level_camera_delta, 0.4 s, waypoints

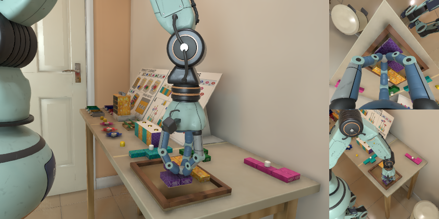R 47 217 494, 1 100 0, -62 0 79, 9, tips 0 -12 145, 11 6 145, -11 6 145. Base. Camera 285, 1 18 98, 100 -4 0

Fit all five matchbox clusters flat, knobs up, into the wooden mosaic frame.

R498507498499497501502t500520488i474486481m526485480 B500500500
